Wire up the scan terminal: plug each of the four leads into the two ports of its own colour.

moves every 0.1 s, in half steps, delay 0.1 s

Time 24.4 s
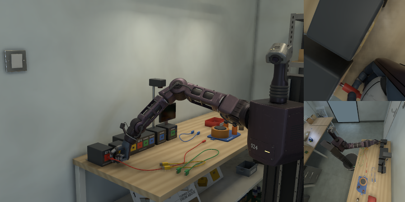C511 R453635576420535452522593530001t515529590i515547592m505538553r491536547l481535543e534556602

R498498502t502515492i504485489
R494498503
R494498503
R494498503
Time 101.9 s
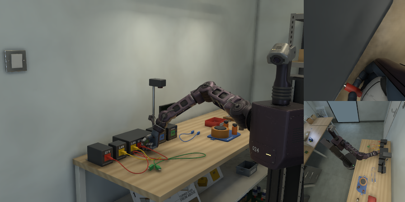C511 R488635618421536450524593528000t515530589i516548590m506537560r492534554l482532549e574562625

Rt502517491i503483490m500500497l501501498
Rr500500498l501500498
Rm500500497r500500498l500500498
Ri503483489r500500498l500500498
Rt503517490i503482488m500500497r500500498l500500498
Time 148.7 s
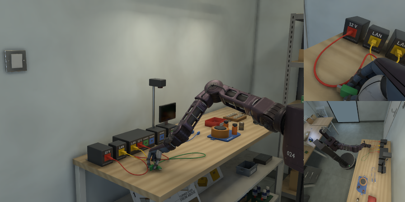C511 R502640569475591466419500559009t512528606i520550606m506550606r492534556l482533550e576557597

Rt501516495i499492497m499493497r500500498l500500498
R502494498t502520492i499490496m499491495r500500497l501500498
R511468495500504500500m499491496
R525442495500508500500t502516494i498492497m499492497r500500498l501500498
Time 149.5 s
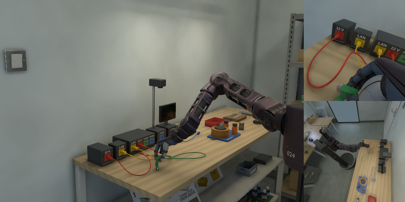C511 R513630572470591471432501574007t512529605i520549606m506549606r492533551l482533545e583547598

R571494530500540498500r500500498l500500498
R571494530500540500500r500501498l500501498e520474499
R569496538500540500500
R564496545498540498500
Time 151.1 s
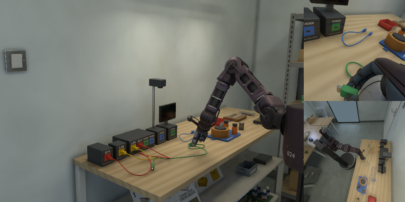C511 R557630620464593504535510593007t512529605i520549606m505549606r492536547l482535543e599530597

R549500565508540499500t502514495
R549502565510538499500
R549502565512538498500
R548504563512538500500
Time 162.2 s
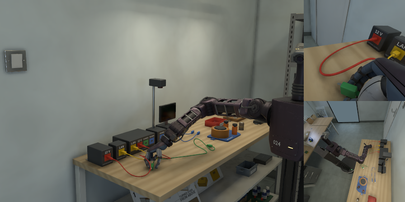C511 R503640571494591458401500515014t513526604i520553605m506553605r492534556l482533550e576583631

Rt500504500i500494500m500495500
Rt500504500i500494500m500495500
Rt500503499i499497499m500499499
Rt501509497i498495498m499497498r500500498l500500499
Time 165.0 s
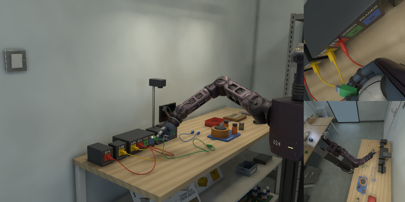C511 R508620609436514424483594531008t512529604i520548605m505549605r491536547l482535543e598557641

R510524532465552487500
R508528527467552489500
R507530523471544492500
R507530523479532493500
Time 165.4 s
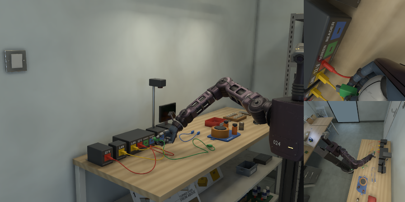C511 R509625617414504449499599510008t512529604i520548605m505549605r491536547l482535543e601561643

R506524517489518494500
R503512508
hold
R500500498500500500500
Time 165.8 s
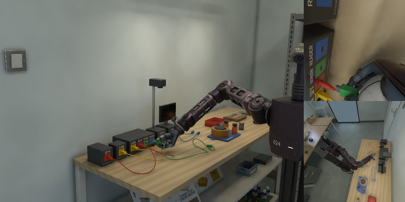C511 R509629620409503459503600502008t512529604i520548605m505549605r491536547l482535543e602563643

hold
hold
hold
hold
R498496498
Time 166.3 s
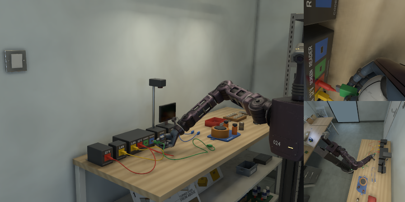C511 R509629620409503459502600502008t512529604i520548605m505549605r491536547l482535543e602563643

hold
hold
hold
R485504508498512500500
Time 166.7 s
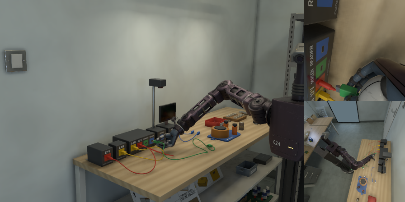C511 R509628620409503459503600502008t512529604i520548605m505549605r491536547l482535543e601563643

R467510518494522497500
R460518523494522497500
R467520520496518497500
R477520517t500510496m500494497r500501500
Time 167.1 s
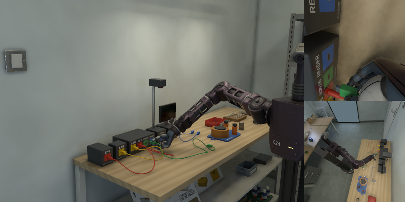C511 R502632625404504471504600499008t512529604i520548605m505549605r491536547l482535543e596565642

R486518512
hold
R498504500
hold
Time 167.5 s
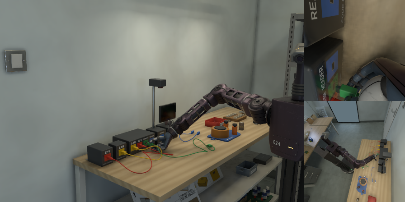C511 R500634627404504473504600498007t512528604i520548605m505548604r491536547l482535543e594568641

hold
Rt501513496i499495499
Rt502516495i499494498m499495497
Rt502517495m499494497
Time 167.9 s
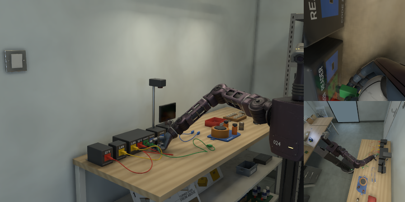C511 R500634627404504473504600498007t512528604i520548605m505548604r491536547l482535543e594568641

R498502500i498493498
R496502501m500494497
R491502505
R489502507
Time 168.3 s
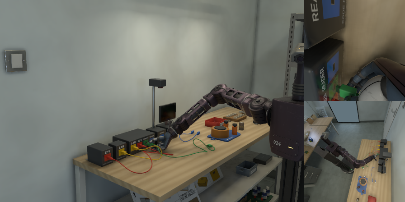C511 R500634627404504473505600498007t512528604i519548606m505548604r491536547l482535543e593568641

R489502505
R492500503
hold
hold
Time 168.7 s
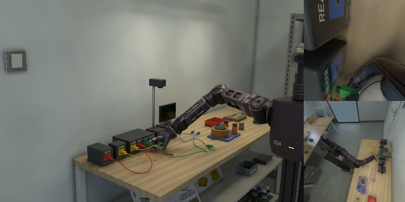C511 R499634628404504473505600498007t511528604i519547606m505548605r491536547l482535543e593568641

hold
R491500505t504529486i498486494m499488493r500500501l500500501
R487500506t508543470i496478487m499481487
R485500506t511547462i495474484m499477483
R485500506r500500499
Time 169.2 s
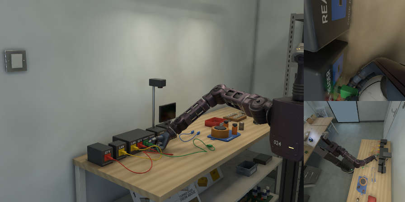C511 R498634628404504472505600498005t510530604i520547605m504548604r491536548l481535543e592568640

R482500510m499476483
R482498512l500500499
R480498513
R478498513502502502500
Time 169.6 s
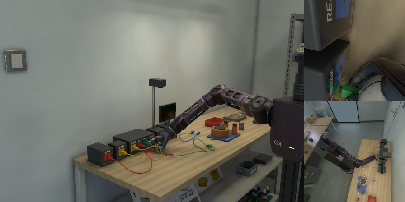C511 R497634629404505472506600498005t510530603i519547605m505548605r491536547l481535543e591569640

hold
hold
hold
R489498505
R494500501
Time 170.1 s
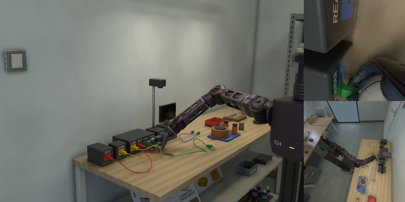C511 R497634629404505472505600498005t510530603i519547605m505548605r491536547l481535543e591569640

R498500498
R501500496
hold
hold
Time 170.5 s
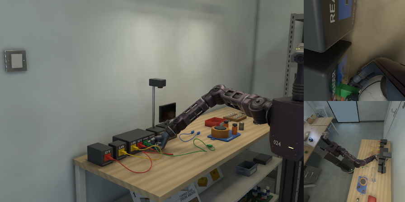C511 R497634629404504473505600498005t511530603i520547605m505548605r491536547l481535543e592568640

Rt507538475i496479489m498482488
Rt502515495i499493497m499493497
Rt500499500i500501500m500501500
Rt500497500i500503500m500503500
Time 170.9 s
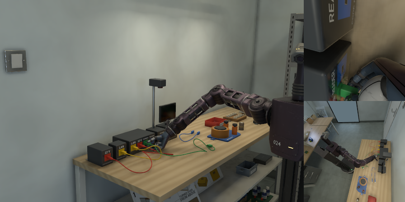C511 R497634629404504473505600498007t511528604i520548605m505548605r491536547l481535543e592568640

Rt500496499i500505500m500505500
Rt501494500i500508500m500509500r500499504l501499503
Rt501496500i500505500m500511500r500499503
Rt501498501m500512500r500498506l501499505
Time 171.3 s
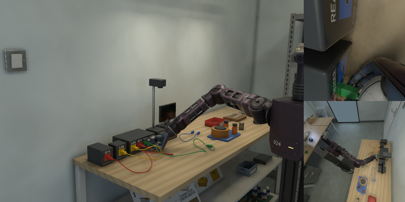C511 R497634629404504473505600498018t512523604i520556605m505551604r492535550l482534545e591568640

R504504499m500512501r500500503l500499503
R520504503m500512501r500500503
R540498506t501501500m500513501r500500502l500500501
R557482500m500514501l501500501
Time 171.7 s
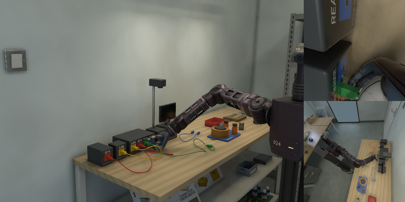C511 R500633630404504473505600498020t512522604i520556605m505554604r492534554l482533548e594567641

R564462491m500513501l501500501
R564438477r500500501l500500502
R561422466m500495500
R560418462m500491500l500500501
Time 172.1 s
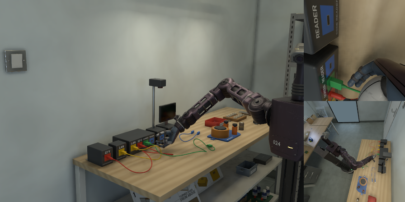C511 R512623627404504473505600498024t513523604i520556605m505565605r492534555l482533550e606556643

R553424465m500491500
R536450477
hold
R501498496
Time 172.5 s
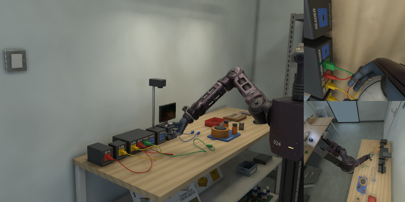C511 R520612622404504473505600499020t513523604i520556605m505556605r492534555l482533550e613545640

hold
hold
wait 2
B498492500
B494479500
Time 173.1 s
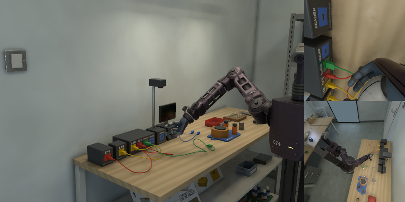C511 R520612622404504473505600498020t513523604i520556605m505556605r492534555l482533550e612546641

B490466501
B488459501
B488460501
B491470501
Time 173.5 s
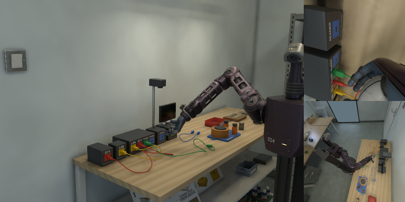C511 R516613637404504473505600498020t513523604i520556605m505556605r492534555l482533550e609546657

B496485501
hold
hold
hold
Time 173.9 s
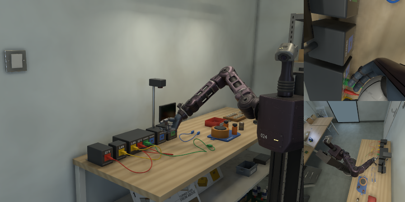C511 R515612642404504473505600499020t513523604i520556605m505556605r492534555l482533550e608545661

hold
hold
hold
hold
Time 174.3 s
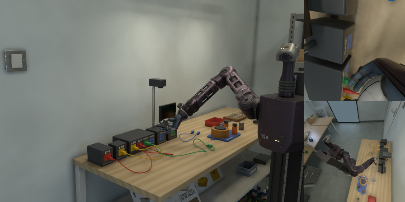C511 R515613642404504473505600498020t513523604i520556605m505556605r492534555l482533550e608546661

hold
hold
R518502515497502490500
R540504534493504477500
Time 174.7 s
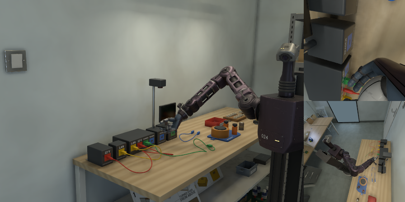C511 R516613643404506473507600498020t513523604i520556605m505556605r492534555l482533550e608544660

R565504556489508460500
R577502569489512448500
R581500574492516440500
R577500571494520441500
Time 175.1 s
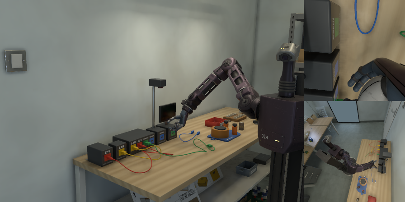C511 R530614656409535479537592490020t513523604i520556605m505556605r492534555l482533550e607530652

R575500567498524441500
R572500565502526442500
R568500562506528442500
R564500559510528443500
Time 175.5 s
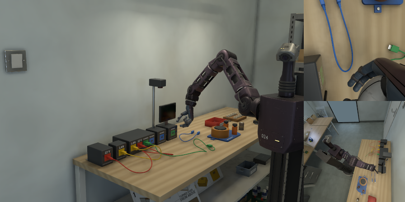C511 R545616670427568494568571481020t513523604i520556605m505556605r492534555l482533550e595521642

R561502557514530445500
R559506555517532448500
R557512552521532450500e413532472
R556516548523532451500e414546478
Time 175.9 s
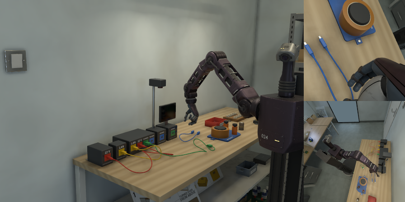C511 R558618683457589515584546471020t513523604i520556605m505556605r492534555l482533550e579524635

R548526545527532453500
R545534541528530456500
R538538534523524465500
R529534524517516478500
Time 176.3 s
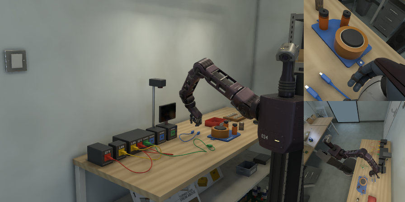C511 R568624692489592537588526459020t513523604i520556605m505556605r492534555l482533550e565536633

R516522512
R510508503505502497500
R502500498
R500498498500500500500
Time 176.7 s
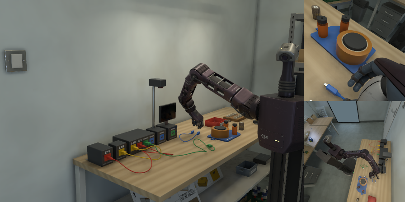C511 R571627694495591541587524457020t513523604i520556605m505556605r492534555l482533550e563540634

hold
hold
R512516516500508500500
R522532533500514500500
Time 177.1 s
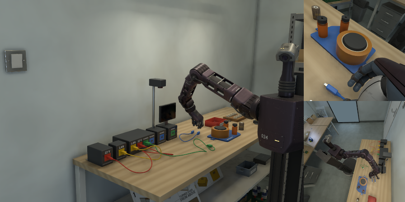C511 R571628695495591541587524456020t513523604i520556605m505556605r492534555l482533550e563541635

R523544538500516502500
R516544529500512502500
R510542512
R504536503
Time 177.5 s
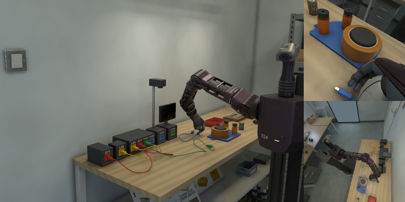C511 R575637701498591540582524449020t513523604i520556605m505556605r492534555l482533550e566550643

R500522498
hold
hold
Rt500504500i500495500m500496500
hold
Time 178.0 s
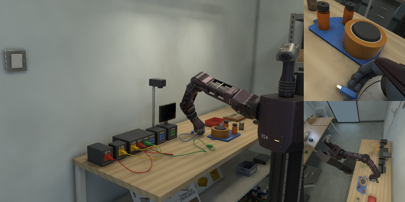C511 R575640701498591541582524449019t513523604i520555605m505555605r492534555l482533550e566552644

Ri500495500m500496500
Rt500504500i500495500m500495500
Rt500504500i500495500
Rt500504500i500495500m500495500
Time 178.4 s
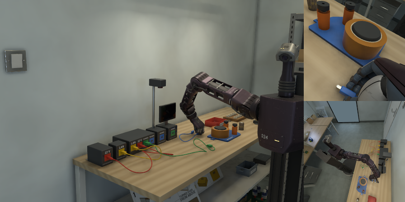C511 R574640701498591541582524449009t513528604i520549606m505549605r492534555l482533550e566552644

Rt500503499i500498499m500499499
Rt501510497i499496498m500496498r500500499l500500498
Rt501516494i498494497m500494496r500500497l501500498
Rt502516494i498493497m500493496l501500498
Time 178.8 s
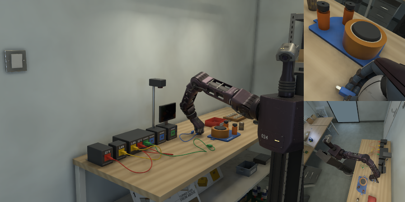C511 R574640701498591541582524449006t513529604i520548605m505549605r492534555l482533549e566552644

R500494498t501516494i498491497m499492496r500500498l501500498
R500472498r500500498
R501444494500498502500t501515495r500500498l500500498
R499412482495488507500r500500498l500500498
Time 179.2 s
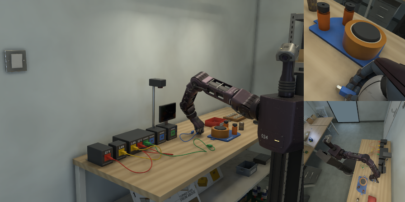C511 R574636701498591541582525449005t513530604i520548606m505548605r492534552l483533547e566549642

R493396465490476517500
R481412431485468524500r500500498l500501498e526394447
R472446399484466526500e530402442
R462476380484464528500e536414444
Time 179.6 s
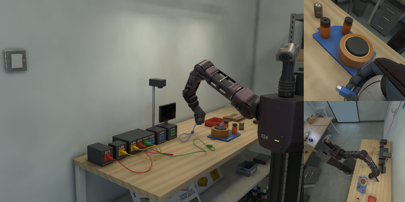C511 R572619692480593532586532461005t513530604i520548606m505548605r492534549l482533544e571528632

R461492375486462530500r500501498l500501499
R464500384485464532500
R465502390485466532500e567452495
R461506392487466535500e602468534
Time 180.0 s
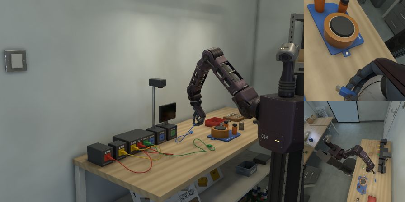C511 R563617667455588515586547479005t513530604i520548606m505548605r492535547l482535543e582515625

R453508388488462541500m500492497r499501499e608486553
R445512385487460549500
R443514387487462549500
R439518388489462551500
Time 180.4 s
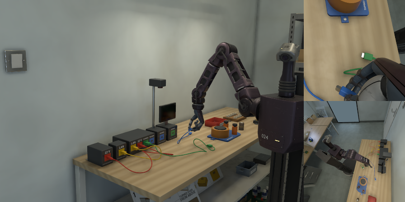C511 R553619645431572493572569495005t513530604i520548606m505548605r491536547l482535543e597514634

R436520394489464551500
R430524407491466553500
R422528420490468555500
R419530458492472555500
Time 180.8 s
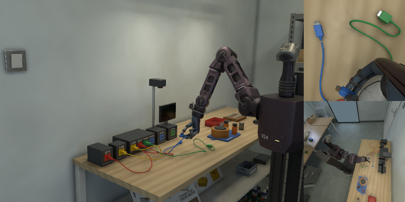C511 R539622624414542470543590504005t513530604i520547606m505548605r491536547l482535543e595525645

R419532501493476551500
R427532532494480546500e537640584
R440530540495486536500e543632565
R455524536499490524500e542614544
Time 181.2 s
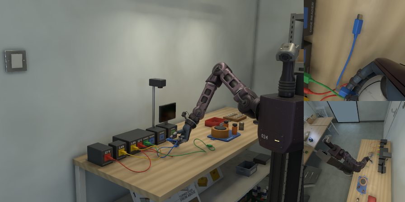C511 R524626624412510454510599502005t513530604i520547606m505548605r491536547l482535543e600550661

R473512520e529570524
R489504507e509526507
hold
hold
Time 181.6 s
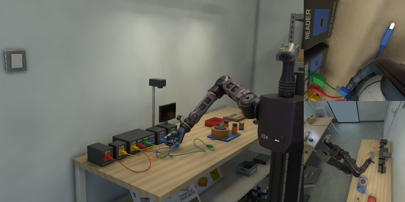C511 R519629628413503452503600502005t513530604i520547606m505548605r491536547l482535543e603559664

hold
hold
hold
R481504518498502502500
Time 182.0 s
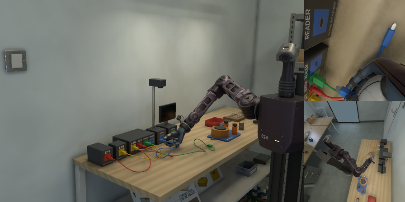C511 R519628628412503452503600502005t513530604i520547606m505548605r491536547l482535543e603558664

R463508535495504503500
R456514542494504503500
R463518535496502501500
R473520522
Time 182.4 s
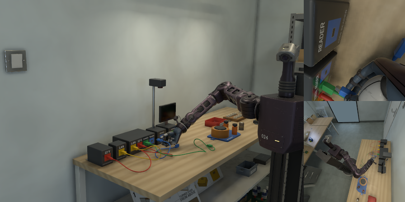C511 R513631635412500453501600499005t513530604i520547606m505548605r491536547l482535543e607573666

R482518512
R491512505
hold
hold
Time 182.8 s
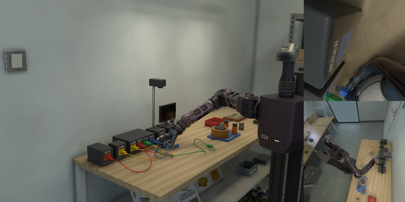C511 R509634637412500453501600499005t513530604i520547606m505548605r491536547l482535543e606577666

hold
R498500498
R498500500
R495500503
R493498505
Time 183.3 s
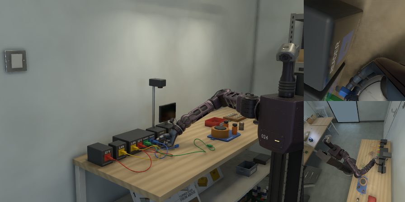C511 R509634637411500454501600499005t513530604i520547606m505548605r491536547l482535543e606578666

R491498505500500502500
R491498505
R494498503
hold
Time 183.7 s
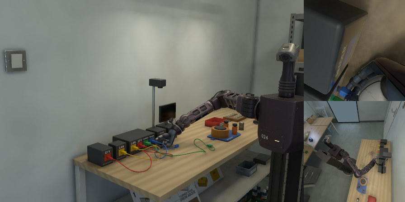C511 R508634639412499453500600498005t512530604i519547606m505548605r491536547l482535543e606580666

hold
R494498501t505528486i497485493m499486492r500500501
R491498505t508541471i495476486m499478485l500500501
R489498505t510546463i495472483m498475482
